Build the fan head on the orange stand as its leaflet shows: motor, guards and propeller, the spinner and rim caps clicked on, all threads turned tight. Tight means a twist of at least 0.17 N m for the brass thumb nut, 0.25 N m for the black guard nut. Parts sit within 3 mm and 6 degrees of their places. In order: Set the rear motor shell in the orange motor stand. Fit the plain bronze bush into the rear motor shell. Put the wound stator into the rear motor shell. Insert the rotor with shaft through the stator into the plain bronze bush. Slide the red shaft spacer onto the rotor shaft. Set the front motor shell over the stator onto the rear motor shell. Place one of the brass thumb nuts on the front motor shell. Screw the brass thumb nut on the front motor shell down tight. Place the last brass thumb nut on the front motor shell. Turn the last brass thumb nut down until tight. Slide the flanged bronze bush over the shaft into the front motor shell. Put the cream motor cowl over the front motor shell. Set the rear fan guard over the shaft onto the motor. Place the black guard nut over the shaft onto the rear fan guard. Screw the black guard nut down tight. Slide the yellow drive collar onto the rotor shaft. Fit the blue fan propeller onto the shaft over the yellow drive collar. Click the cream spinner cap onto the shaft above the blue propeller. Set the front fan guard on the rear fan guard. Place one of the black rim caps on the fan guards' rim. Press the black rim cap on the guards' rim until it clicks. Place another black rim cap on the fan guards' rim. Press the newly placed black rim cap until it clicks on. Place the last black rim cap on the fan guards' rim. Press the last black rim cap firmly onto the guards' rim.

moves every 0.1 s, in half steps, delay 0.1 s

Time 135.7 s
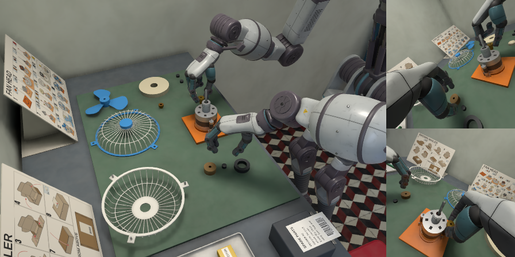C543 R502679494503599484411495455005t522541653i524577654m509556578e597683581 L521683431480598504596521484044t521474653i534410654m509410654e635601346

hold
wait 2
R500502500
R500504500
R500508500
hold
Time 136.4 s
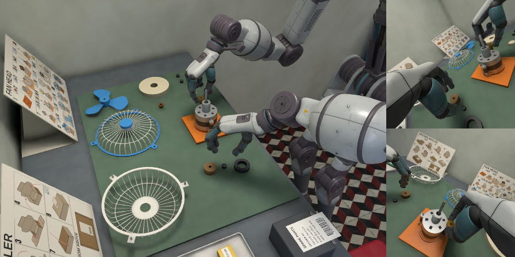C543 R502679494503599485411496455005t522541653i524577654m509556578e597683581 L521683431480598504596521484044t521474653i534410654m509410654e635601346

hold
hold
R500504500502500501500
R501506498
R503504499502500501500
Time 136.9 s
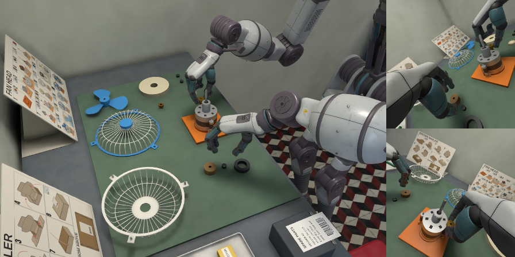C543 R502680494503599485411496455005t522541653i524577654m509556578e598683581 L521683431480598504596521484044t521474653i534410654m509410654e635601346

hold
R500500500
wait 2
R500502500
R500504500
R500504500
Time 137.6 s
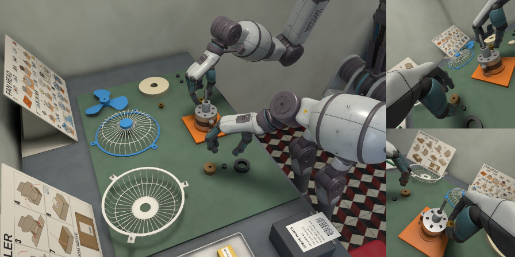C543 R502681494502599486411495455005t522541653i524577654m509556578e598683581 L521683431480598504596521484044t521474653i534410654m509410654e635601346

hold
hold
R500502500502506501500
R500500500502514501500
R501500498500524500500
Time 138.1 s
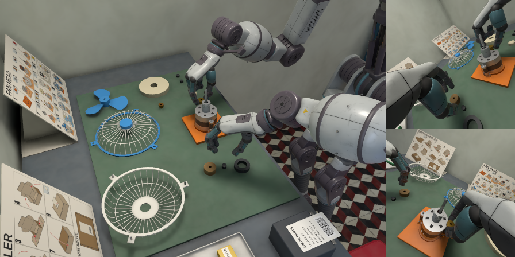C543 R502681494501599486410495457005t522541653i524577654m509556578e599683581 L521683431480598504596521484044t521474653i534410654m509410654e635601346

R501500498500530500500
R502500501500534500500e516508474
R502502501502532501500e501502494
R500502500502526501500
R500500500502518501500
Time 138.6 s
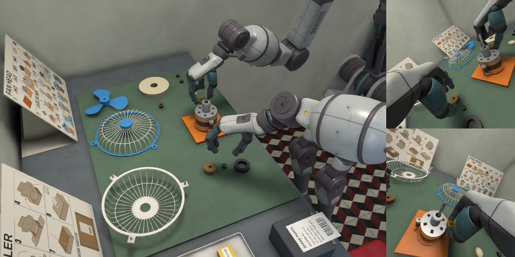C543 R502681493498599486402495482005t521541653i524577654m509556578e603685575 L521683431480598504596521484044t521474653i534410654m509410654e635601346

R500500500500510500500
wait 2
Rt503511497i502489497
Rt501504499i501496499
Rt500499500i500501500
hold
R500502500t500499500
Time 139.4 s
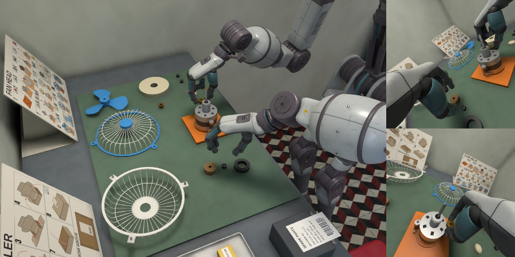C543 R502681494497599486401495488008t521539653i524579655m509556578e604685573 L521683431480598504596521484044t521474653i534410654m509410654e635601346

Ri500501500
Rt500497500i499503500
Rt500496500i499504500
hold
Rt500497500i500501500m500499506
Rm500498509
R500496500504500497500m500499510
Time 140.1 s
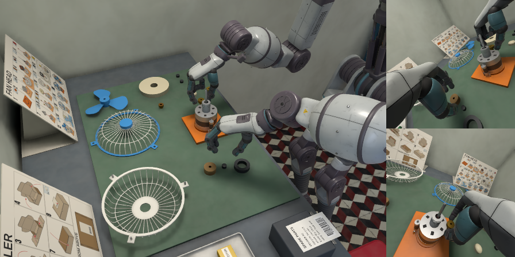C543 R502681494497599486401495488014t521534653i523583655m509556580e604685573 L521683431480598504596521484044t521474653i534410654m509410654e635601346

R497492501505498496500
R496492500503486499500m500500505
R498498499501470503500m500500503e476486549
R500500500501438507500m500500503
R500500500500410509500
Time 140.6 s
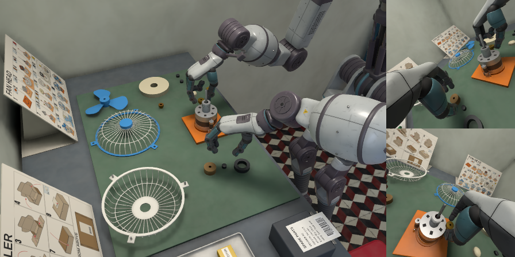C543 R502680493499599489402496478014t521533653i523583655m509554591e600684576 L521683431480598504596521484044t521474653i534410654m509410654e635601346

R499500502499394511500
R499500502497398510500t500501500i500499500e417432617
R499498502496430507500t500504500i500495500
R500498500496468503500
R501498498496502498500t500504500i500495500
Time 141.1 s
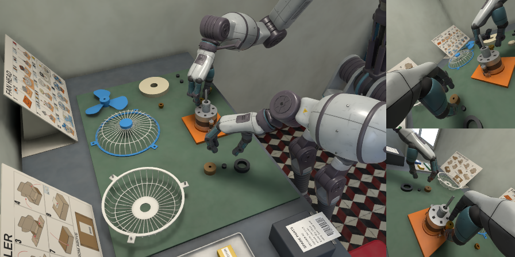C543 R501680494498599490446490416013t521535653i523581655m509554593e582671603 L520683431480598503596521484044t521474653i534410654m509410654e635601346

R500498500498528495500t500503500i500496500
R502500501498562492500t500501500e555544439
R500500500499592488500t501506498i501492497m500500499
R503500499499610488500t502515495i503484494m500500496
R500498500501614489500t503521493i504478492
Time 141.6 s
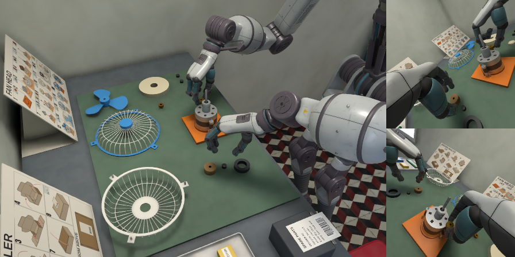C543 R501680494500599488420493440007t521538653i523577655m509554592e591678593 L521683431480598504596521484044t521474653i534410654m509410654e635601346

R502498501502614488500m500500496e549538340
R503496499504608488500t502516496i502484495e497514387
R503496499504574493500t500505499i500495499m500500501e465498454
Rt501500500i500501500m500500502e463494501
R501498503503496499500t501499500i500501500
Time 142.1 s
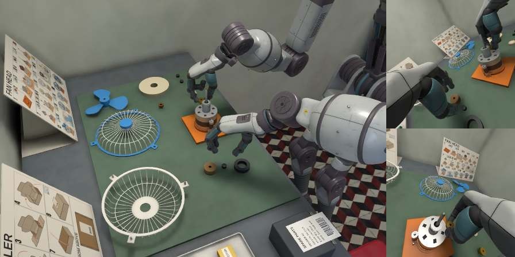C543 R502680493499599487403502525006t520539653i524576654m509554588e598685565 L521683431479598504596521484044t521474653i534410654m509410654e635601346

R500498500503472504500i500501500
R500500500502438508500t501499500i500501500e482480597
R500502500502406510500t501498499i500502499
R499500502499390511500
R499500502496388512500t500499500i500502500
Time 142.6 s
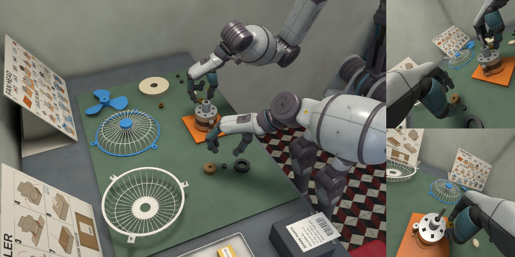C543 R502680493499599490401497489010t521536653i524579654m509554590e592681582 L521683431479598504596521484044t521474653i534410654m509410654e635601346

R500498500496388512500
R500498500497394510500t500499501i499503501m500500503
R499498502496428507500t500503501i499498501
R499500502495466502500i500497500
R502500501495502497500t500505500i500495500
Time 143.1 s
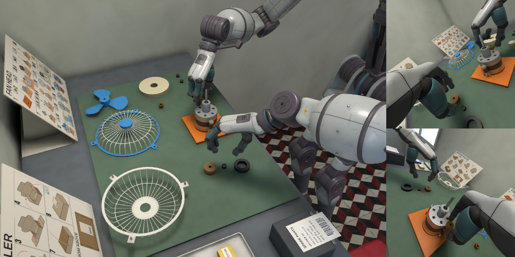C543 R501680493498599490446490416012t521535653i523582655m509554592e574662613 L521683431480598503596521484044t521474653i534410654m509410654e635601346

R500498500497528494500t500502499i500497499
R501500498498562492500t501510497i502489497m500500498
R501500498498592490500t502518495i503481494m500499496e573578401
R501498498499610488500t503523493i504478493
R500498500502616488500i503479493m500500496
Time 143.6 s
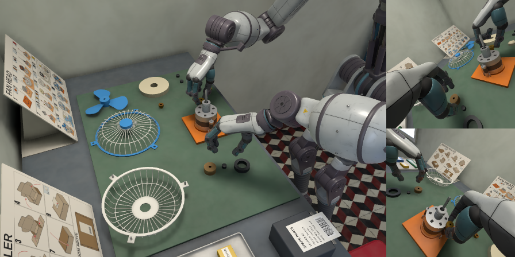C543 R501680494500599487420492440005t520539653i524576654m509554591e583671604 L521683431480598504596521484044t521474653i534410654m509410654e635601346

R500498500504616488500m500500496
R500498500504608488500t504517495i502484495m500500498e526540341
R501496498504572493500t501506499i501495499m500499501e503516402
R501498498504532497500t500501500i500501500m500500502e485500469
R502498501504496502500t501500500i500501500m500500502
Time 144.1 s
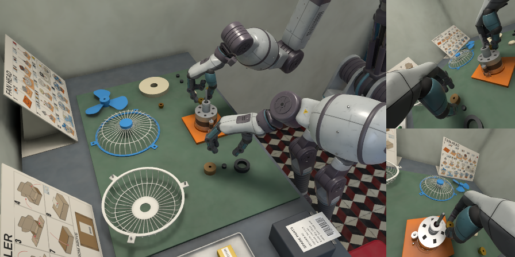C543 R502680494499599486403503525005t519539653i524576655m509554586e595684569 L521683431480598504596521484044t521474653i534410654m509410654e635601346

R501500503503472504500t501500500i500501500
R500500500503436506500t501499500i500501500
R498500499503406511500t500497499i500503499e469460640
R499500502500390513500t500496499i500503499
R501498503498388512500
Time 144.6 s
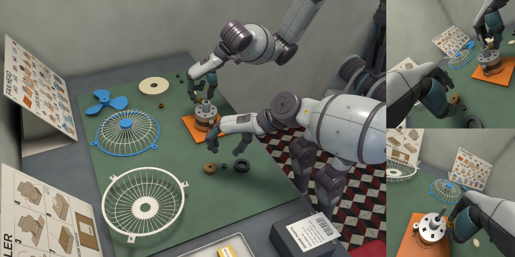C543 R502680493499599490401498489009t520537653i524579655m509554588e590680585 L521683431479598504596521484044t521474653i534410654m509410654e635601346

R499498502497388510500m500500501
R498498499495394509500t502501501i499502501m500501505
R497498501494426506500t502504501i499498501
R499498502495466502500
R502498501496502498500t500505500i500495500
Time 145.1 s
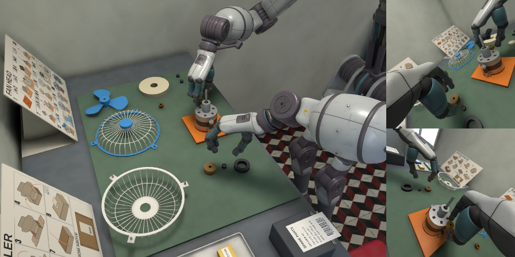C543 R501680493498599490446490416013t521535653i523582655m509554592e572659615 L521683431480598503596521484044t521474653i534410654m509410654e635601346

R500498500497528496500t500501500i501495500
R501500498498564492500t501506498i501494498m500500499e554558445
R501500498499594488500t502515496i502486496m500499496
R501500498499610488500t503523492i503479492
R500498500501614489500m500500496
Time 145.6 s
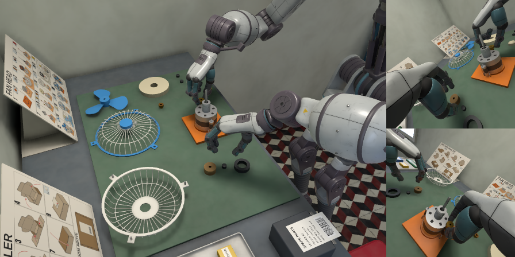C543 R501680494500599488420493441006t521539653i524577654m509554592e581669607 L521683431480598504596521484044t521474653i534410654m509410654e635601346

R500498500502614488500t504522493i504479493m500500496
R500496500504606488500m500500496
R500496500504570493500i503480493m500500496
R500496500505530498500m500500496
hold
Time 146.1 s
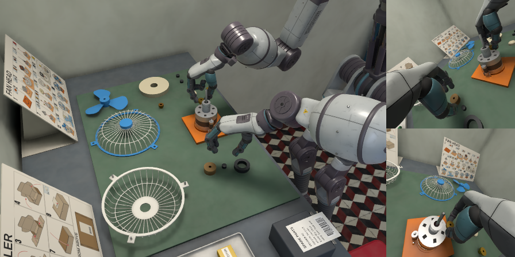C543 R502680494500599486403503524004t519540653i525575654m509554585e593683571 L521683431480598504596521484044t521474653i534410654m509410654e635601346

Rt507523492i503481493m500500496
Rt504517495i502486495m500500498
R502498501500504500500t501506499i501495499m500500501
Rt499500500i500501500
R503498499500490500500t499500500
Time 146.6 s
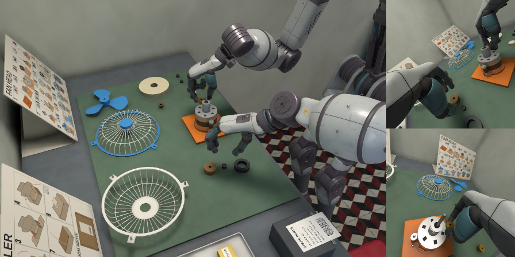C543 R502680494499599488404502528006t520539653i524576654m509554581e593684570 L521683431480598504596521484044t521474653i534410654m509410654e635601346

R501498498501470503500t500500499
R500500500501436507500t500499500i500500499e483478595
R500500500500408509500t500497500i500501500
R501500503499392511500t500496500i500503500
R500498500498388512500
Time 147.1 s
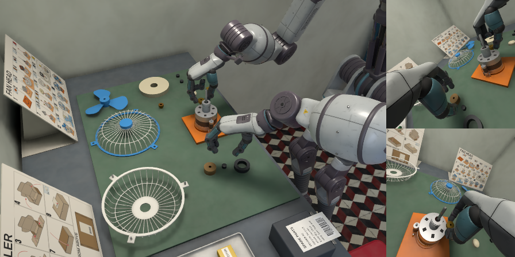C543 R502680493499599490401498489009t520537653i524579654m509554583e589680586 L521683431480598504596521484044t521474653i534410654m509410654e635601346

R500500500496386512500m500500502
R499498502495394509500t502502500i499500500m499500510
R496498503494428506500t502505500i500497500
R497498501495468502500
R501502498495502497500t500504500i500496500m500501502
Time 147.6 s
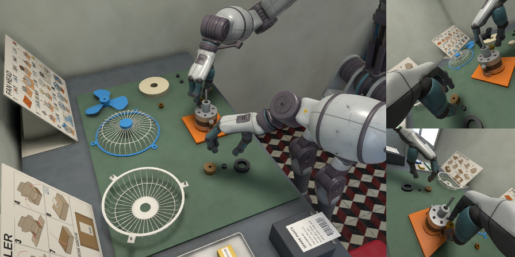C543 R501680493498599490446490416011t521536653i523581655m508554591e572659615 L521683431480598503596521484044t521474653i534410654m509410654e635601346

R501498498497528496500t500498500i500496500
R503500499499562493500
R500500500499594488500t502508498i501494498m500500498
R500500500499610488500t502518495i502485495m500499496
R500498500501614489500t503524493i504479492
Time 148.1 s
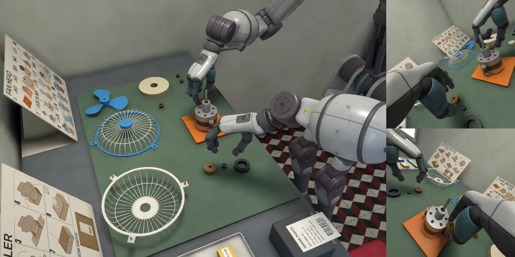C543 R502680493500599488420492440008t521537653i523577655m508555593e580668607 L521683431480598504596521484044t521474653i534410654m509410654e635601346

R499498502502616488500m500500496
R499496502502608488500t502516495i502485495
R502496501504574493500t501505499i500495499m500500501
Rt501499500i499501500
R501498503505498503500t501499500
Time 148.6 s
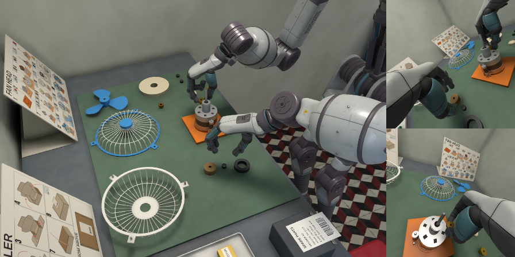C543 R502680493500599486403503525005t520540652i524576654m508554588e593683571 L521683431480598504596521484044t521474653i534410654m509410654e635601346

R501498503503472504500t501499500i499501500
R500500500501438507500t500499500e481476594
R500500500502408510500t500498500i500502500
R499500502501390512500
R499500502498386512500t500499499
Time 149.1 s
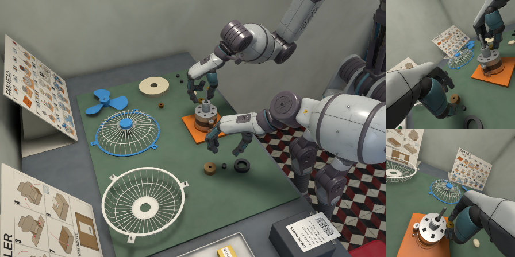C543 R502680493499599490401498489009t521537653i523579655m508554590e589679587 L521683431480598504596521484044t521474653i534410654m509410654e635601346

R500498500496386512500i499501500m500500501
R500498500495394509500t501501501m500500503
R497496501494428506500t501502501i500497500
R497498501495468502500
R501500498495502497500t501500500
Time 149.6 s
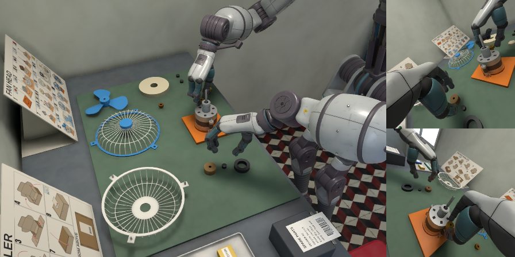C543 R501680493498599490447490416010t521536653i523580654m508554592e571658616 L521683431480598503596521484044t521474653i534410654m509410654e635601346

R501498498498528495500t500501500i500501500
R503500499498564492500t501510498i501493498m500500498
R500500500498594490500t502519495i503484495m500500496e574584408
R500500500499610488500t502523493i503479493
R500498500502614488500i503479493m500500496
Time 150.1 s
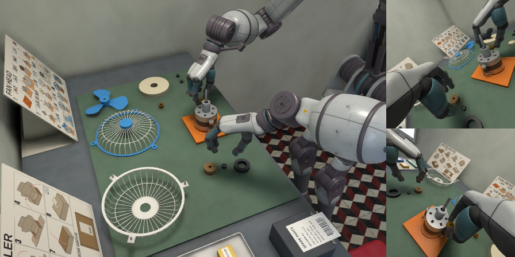C543 R502680493500599487420492441006t521539653i524577654m508554591e580668608 L521683431480598504596521484044t521474653i534410654m509410654e635601346

R500498500504616488500t504521493i503479493m500500496
R499498502504608488500t504516495i503484495m500500498
R502496501504574493500t502506499i501495499m500500501
Rt501500500i499501500m500500503
R502498501504496502500t501500500i499501500
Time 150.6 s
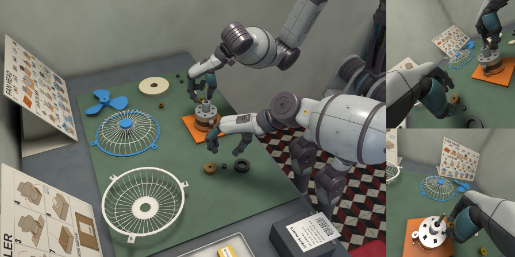C543 R502680493499599486403503525005t519539653i525576654m509554587e592683572 L521683431480598504596521484044t521474653i534410654m509410654e635601346

R501500503503472504500t500499500i499501500e486490547
R499500502502438508500t500499500i500501500
R499500502503408511500t500497499i500502499
R499500502501390512500i500502499
R499498502498386512500
